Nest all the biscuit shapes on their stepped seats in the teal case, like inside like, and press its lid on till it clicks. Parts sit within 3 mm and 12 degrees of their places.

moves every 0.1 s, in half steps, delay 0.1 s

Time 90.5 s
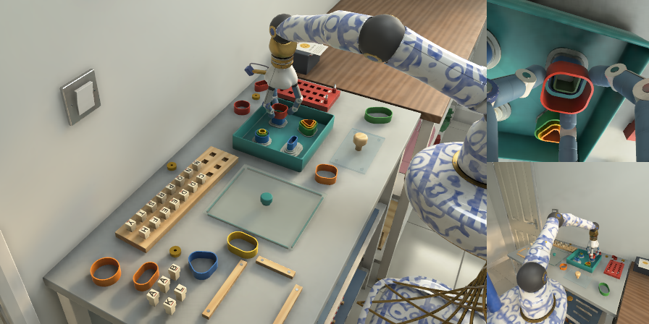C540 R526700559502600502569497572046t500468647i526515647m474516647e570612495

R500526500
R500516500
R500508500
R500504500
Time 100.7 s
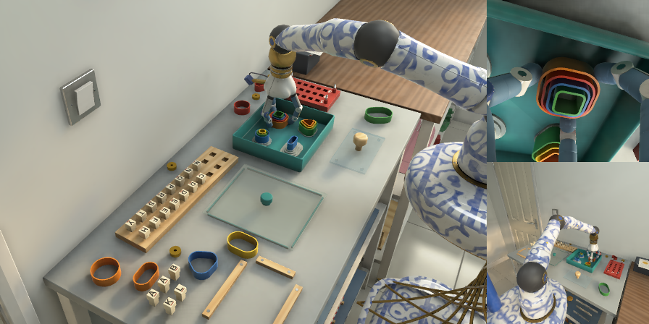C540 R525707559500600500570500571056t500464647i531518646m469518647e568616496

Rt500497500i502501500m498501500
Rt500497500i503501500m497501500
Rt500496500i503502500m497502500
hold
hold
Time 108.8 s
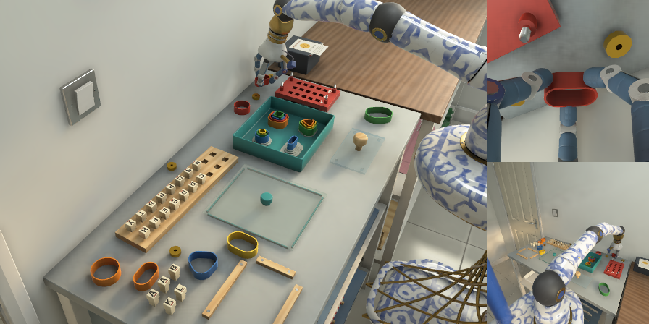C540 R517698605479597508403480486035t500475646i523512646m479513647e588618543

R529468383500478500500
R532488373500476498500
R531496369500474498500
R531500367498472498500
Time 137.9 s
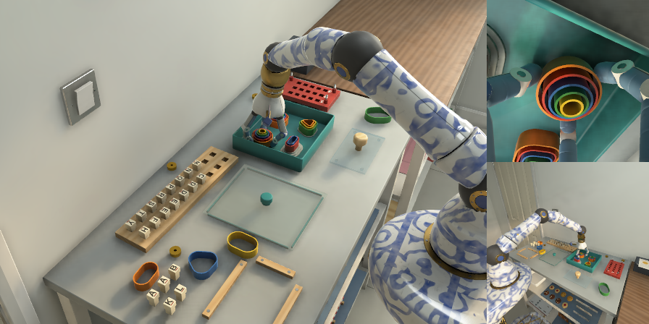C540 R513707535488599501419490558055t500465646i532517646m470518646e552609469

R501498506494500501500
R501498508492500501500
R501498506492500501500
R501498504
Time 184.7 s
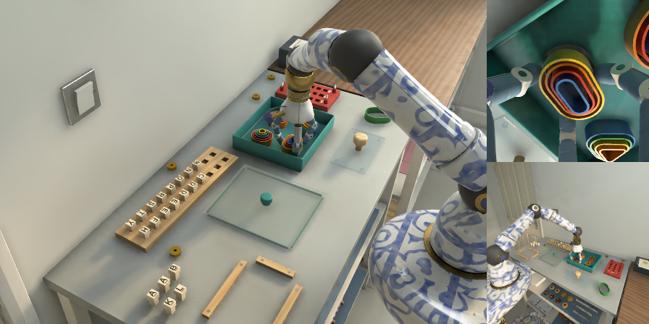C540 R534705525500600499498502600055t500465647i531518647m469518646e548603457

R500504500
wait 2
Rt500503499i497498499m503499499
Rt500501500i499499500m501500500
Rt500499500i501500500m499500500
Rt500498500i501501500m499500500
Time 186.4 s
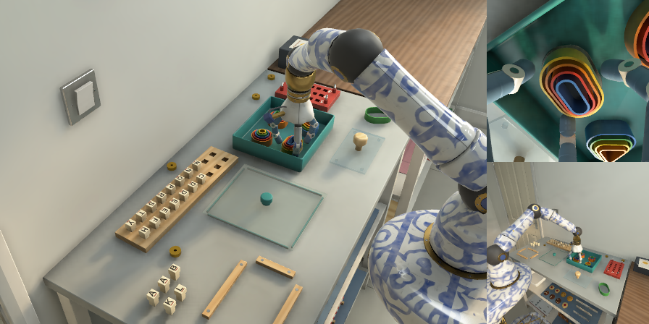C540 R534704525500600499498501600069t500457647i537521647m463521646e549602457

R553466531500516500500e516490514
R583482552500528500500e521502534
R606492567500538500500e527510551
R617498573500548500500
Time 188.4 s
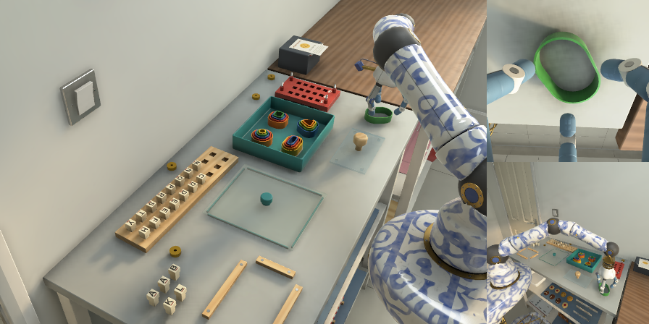C540 R602702568500600500582500557072t500456647i538522647m462522646e578618494

R494518499
R496518501
R498516500
R500512500
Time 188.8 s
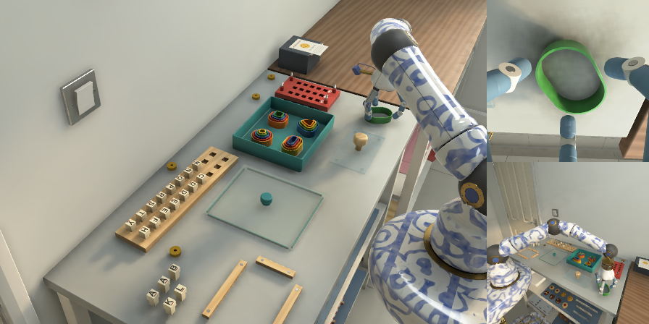C540 R601706568500600500582500557076t500453647i540523647m460523646e577620494

R500508500
hold
hold
hold
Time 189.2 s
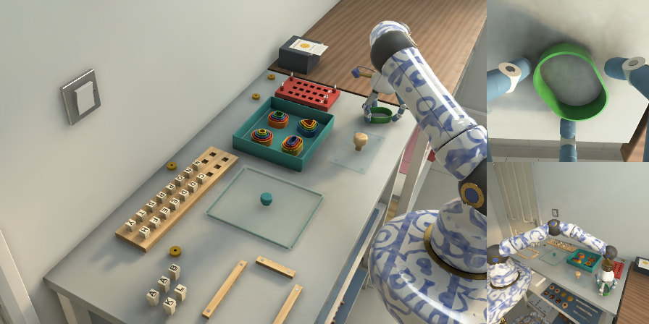C540 R601708568500600500582500557076t500453647i540523647m460523646e577620495

Rt500505500i496497500m504497500
hold
Rt500505500i496497500m504498500
Rt500505500i496498500m504498500
Rt500505500i496498500m504498500
Rt500502500i498499500m502499500
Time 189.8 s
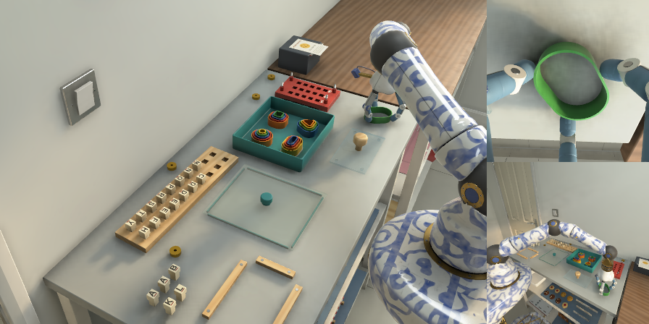C540 R601708568500600500582500557066t500459647i536521647m464521646e577620495

Rt500503499i495497499m504497499
hold
R500486500m504498499
R498462498500496500500
R480442486500488500500
R451430468500478500500
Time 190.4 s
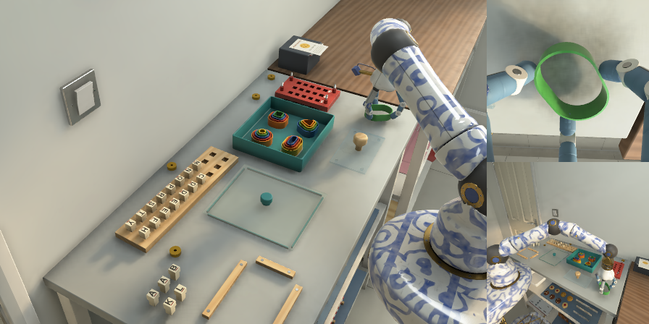C540 R601704568500600500582500558065t500460647i535520647m465520646e577618494

R423440452500468500500e450446444
R405466440500460498500e441454435
R394488433498454498500e445460433
R392496432498450500500e451466432
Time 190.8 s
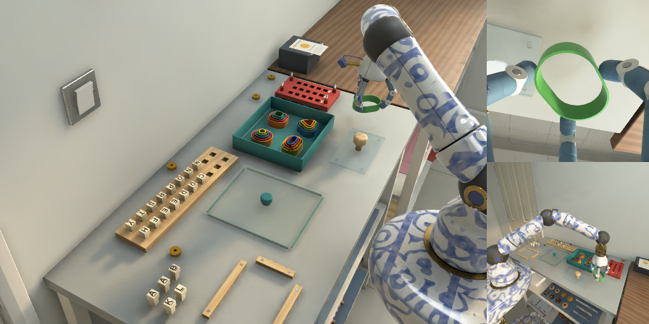C540 R586693558500600501567500575065t500460647i535520647m465520646e568607482

R392498432498450500500
R392500432498450500500
R392500432500452500500
R392500432500454500500
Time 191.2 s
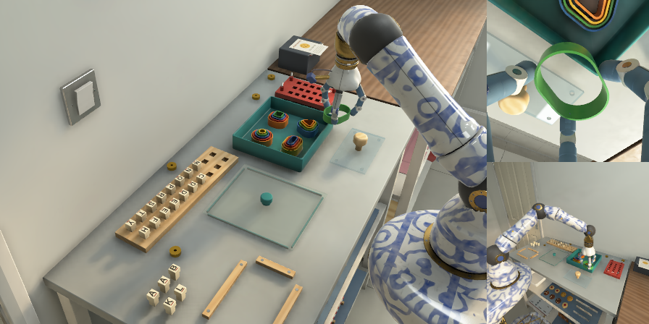C540 R562692543500600500534500594065t500460647i535520647m465520646e558600468

R396500433498460500500
R407504440498468500500e472498455
R427510455498478500500
R456516472500488500500
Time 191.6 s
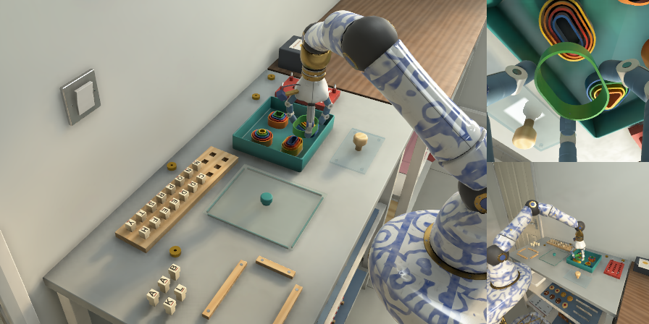C540 R538693528500600500502500600065t500460647i535520647m465520646e551597454

R480514488
R494506497498498502500
hold
R502498500500500500500
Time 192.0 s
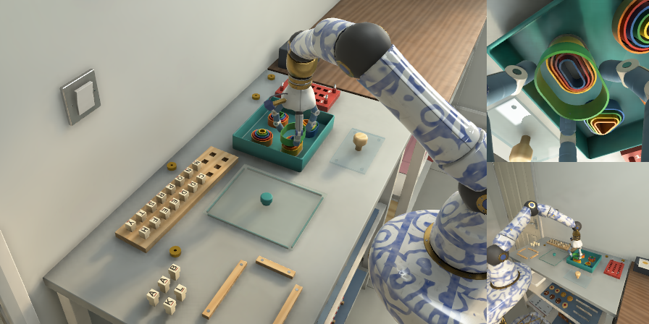C540 R534695525500600500498500600065t500460647i535520647m465520646e550598454

hold
R500500500
R500504502
R500510502
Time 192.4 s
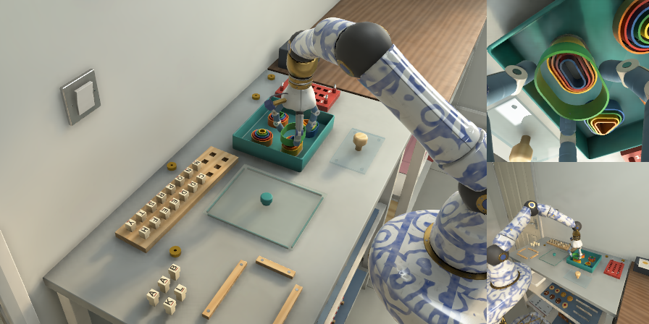C540 R534695525500600500498500600065t500460647i535520647m465520646e550598454

R500522500
R500536500
R500540500
R502534500
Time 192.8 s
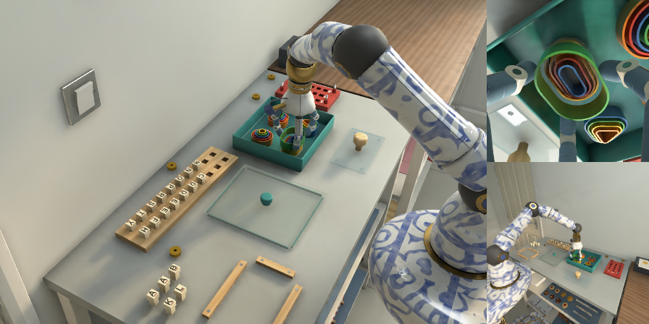C540 R534701525500600500498500600065t500460647i535520647m465520646e549601456

R502522500500500502500
R500512500
R500506500
R500506500
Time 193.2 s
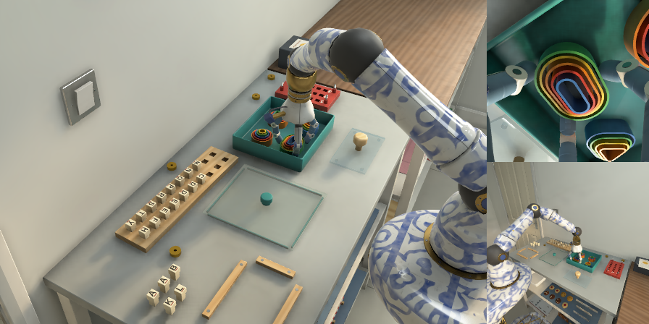C540 R534705525499600500498500600065t500460647i535520647m465520646e548602457

hold
hold
hold
Rt500501500i498498500m502499500
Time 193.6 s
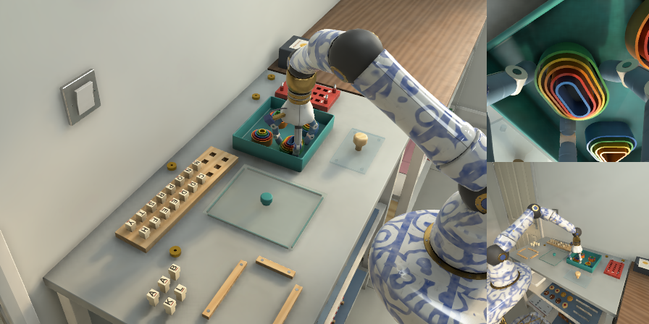C540 R534706525499600500498500600065t500459647i536520647m465520646e548603457

R500500500t500499500i499500500m501500500
Ri501501500m499501500
Rt500498500i501501500m498501500
Rt500498500i502501500m498501500
Rt500497500i503502500m497502500
Rt500496500i503502500m497502500
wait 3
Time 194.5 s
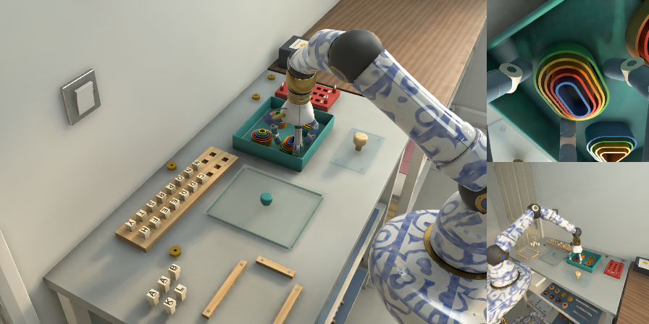C540 R534706525499600500498500600075t500454647i539523647m461523646e548603457

R500488500
R500466500
R496454488500494500500
R488456469500482500500
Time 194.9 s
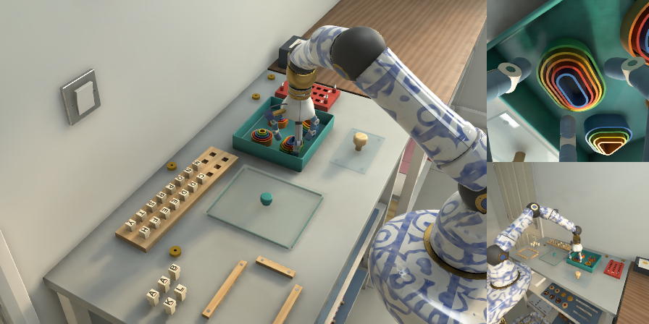C540 R534702525499600500498500600076t500454647i540523647m461523646e549601456

R479468446500466498500e506468455
R470482423500450498500e507466445
R466492412500440500500e511464446
R468496413498436500500
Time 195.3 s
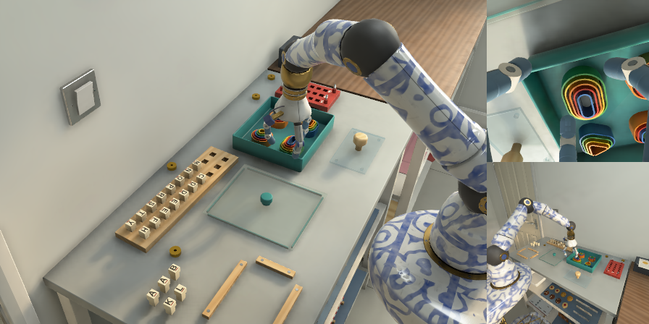C540 R529696512500600500468500595076t500454647i540523647m461523646e551593447

R469500419498434498500
R469500421500434498500
R469500419500434500500
R469500417500434500500
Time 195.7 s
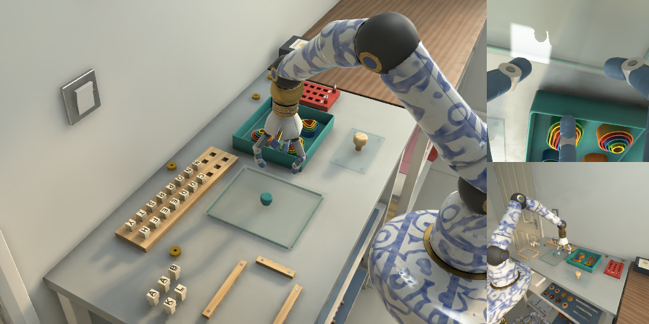C540 R522696494500600500426500568076t500454647i540523647m461523646e554587437

R467502418500440498500
R467506420498450498500
R475510435498462500500
R485514460500478500500e496502482
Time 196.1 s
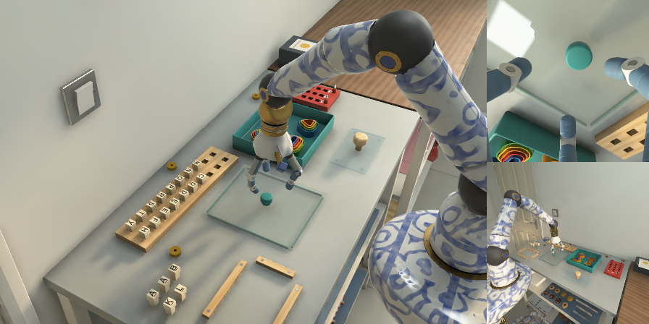C540 R515697476500600500405500531076t500454647i540523647m461523646e557583431

R493512481500490500500e492506489
R497506494
hold
hold
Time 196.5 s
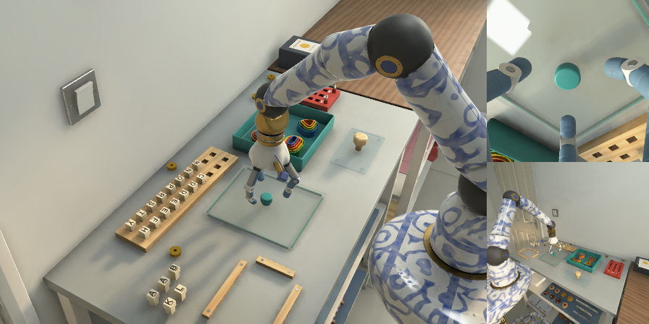C540 R514699472500600500403500524076t500454647i540523647m461523646e557583428

hold
R500504500t500506500i495497500m505497500
R500508500t500511500i490494500m509494500
R500516500t500512500i490494500m510494500
R500522500t500512500i489494500m510494500
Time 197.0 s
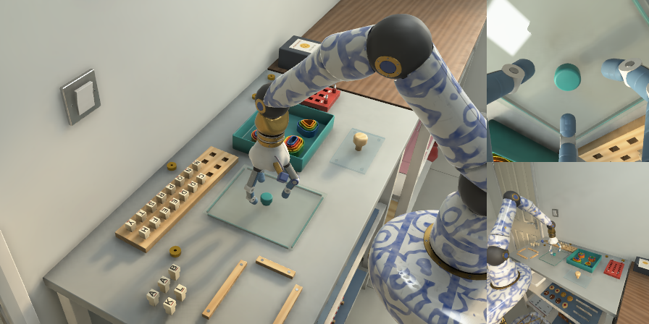C540 R514700472500600500403500524066t500459647i536521647m464521646e556584428

R500524502t500502500i498499500m501500500
R500520500t500504499i495497499m505498499
R500514500t500503500i498499500m502499500
R500508500t500505500i496497500m504498500
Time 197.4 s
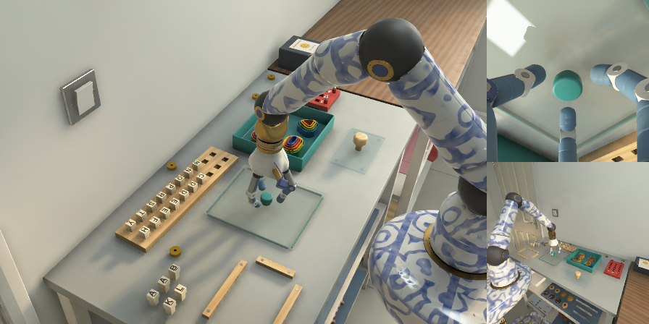C540 R514705472500600500403500524049t500468647i528516647m471517646e554586430

Ri497498500m503498500
Rm501499500
R500500500t500504499i495498499m504497499
Rt500501500i499500500m500500501
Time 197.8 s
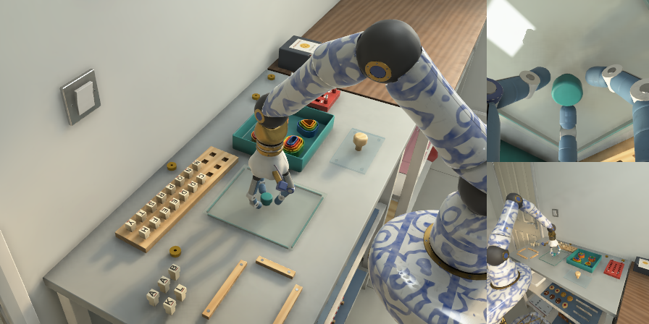C540 R514706472500600500403500524040t500473647i524514647m475515646e553586430

Rt500505499i494497498m505497499
Rt500504501i497498501m502499501
Rm504498500
Rt500504501i498498501m503498501
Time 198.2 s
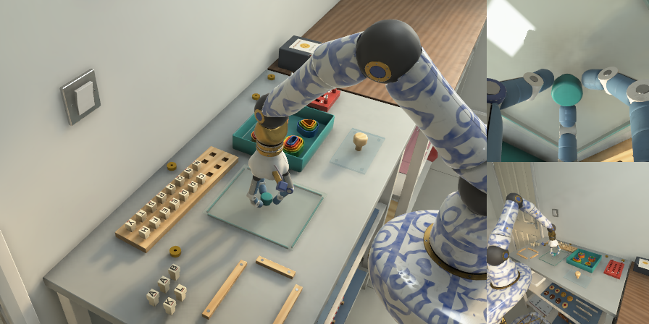C540 R514706472500600500403500524031t500477646i519511646m478512646e553586430

Rt500503500i496497500m504498500
Rt500500499i495497500m504498500
Rt500505498i496498498m504498498
Rt500515494i484491491m516491492
Rt500524488i474485482m527485483
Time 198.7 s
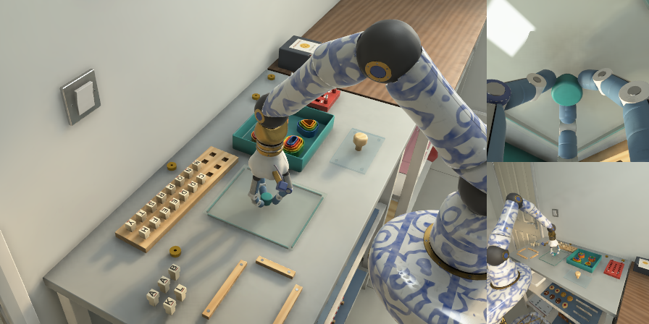C540 R514706472500600500403500524026t500479647i517510647m481511647e553586430

Rt500527484i469482476m532481477
R500496500t500526485m531481477
R500478500500502500500
R501454504500506500500i470482477
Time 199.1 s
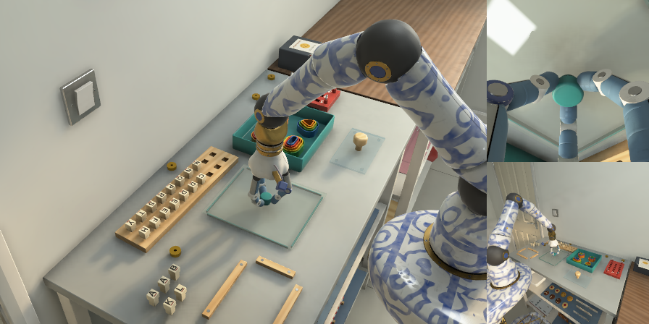C540 R514705472500600500403500524022t500482646i516509646m482511646e553586430

R504430516500520500500
R506416529500534500500
R511428549500542500500
R515450565500546500500
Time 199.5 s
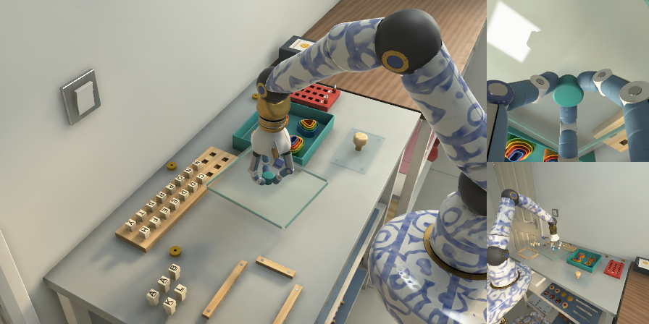C540 R515690477500600500409500542022t500482646i516509646m482511646e559581428

R516472573500548500500e486512520
R517488570500548500500
R517496568500548500500
R515498571500548500500
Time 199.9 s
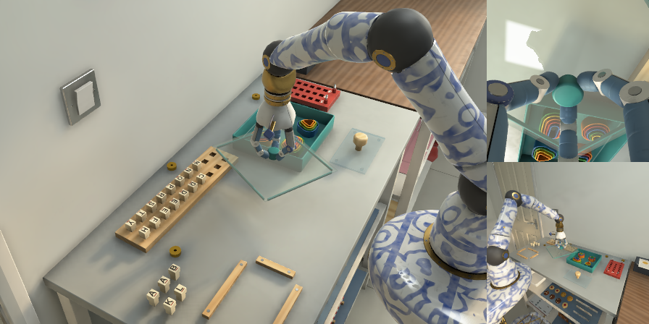C540 R518685492500600500430500571022t500482646i516509646m482511646e558583432

R515498571500546500500
R515500567500546500500
R515498567502548500500
R515498569502548502500
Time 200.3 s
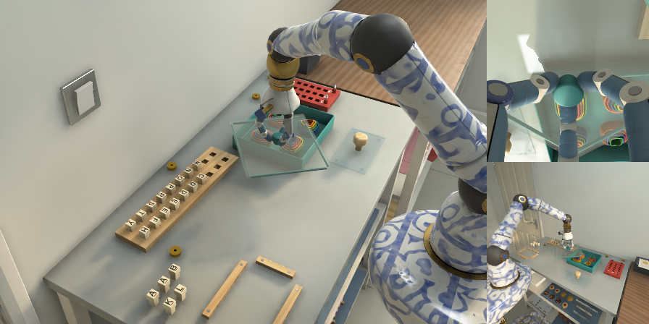C540 R521685507500600499460501592022t500482646i516509646m482511646e553588440

R517500570502546502500
R518500574500546500500e484538545
R517498581500548500500e485546552
R517500584502546500500
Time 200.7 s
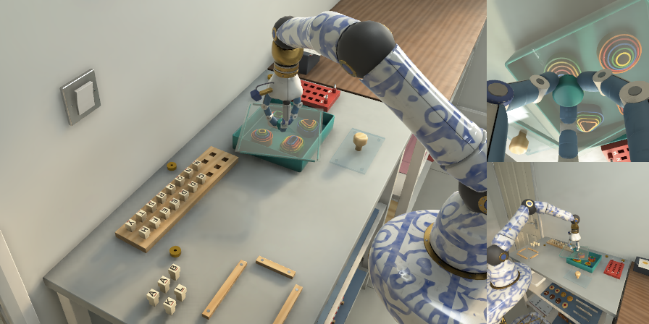C540 R525685523500600499495501600022t500482646i516509646m483511646e550596450

R518504578502538500500
R517508566502530502500
R510512545500518502500t500525486m530480477
R505512526500510500500
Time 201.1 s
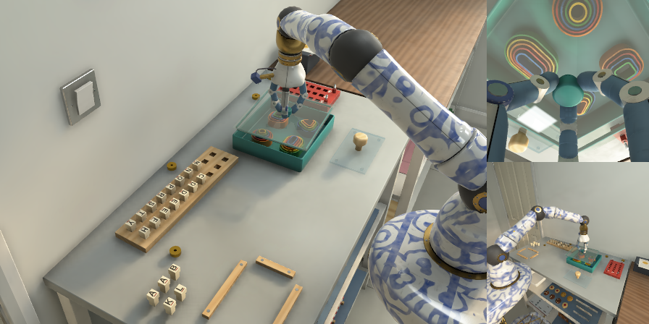C540 R528687539500600499522500598022t500482646i516509646m482511646e550605462

R503506510502504500500
R500500502
hold
hold
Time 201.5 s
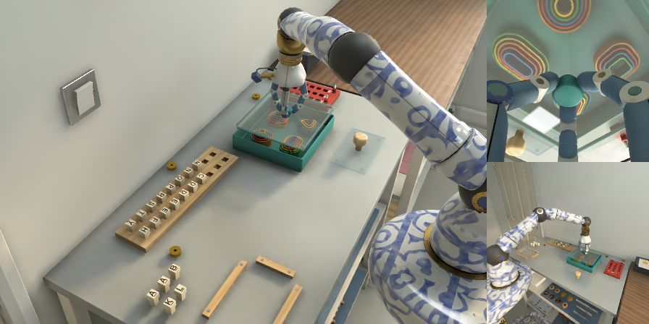C540 R528688542500600500524500597022t500482646i516509646m482511646e550608465

R500502500
R498508500498500498500
R498514502
R500520502
R500518498
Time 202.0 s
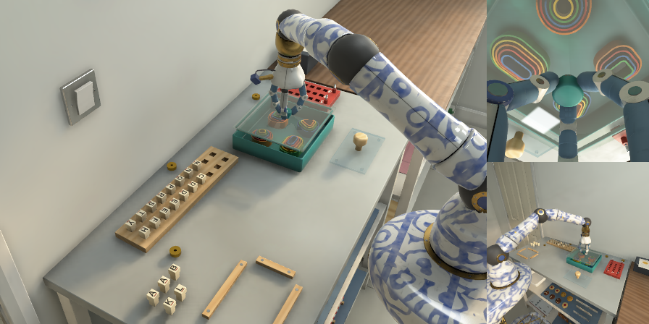C540 R528690542501600499524501597022t500482646i516509646m482511646e550610467

R500514498
R500510500
R500508500
R500508500
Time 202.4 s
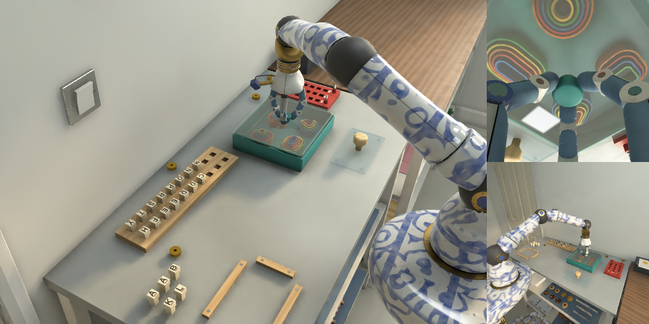C540 R528694542501600499524501597022t500482646i516509646m482511646e549611467

R500508500
hold
hold
R500506500
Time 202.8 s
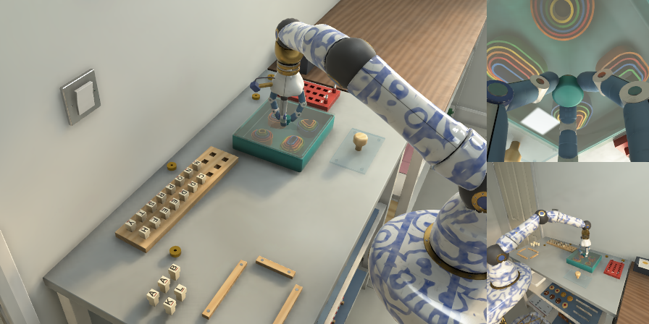C540 R528695542501600499524501597022t500482646i516509646m482510646e549612467

R500510500
R500516500
R500522500
R500528498t500526485m531482478
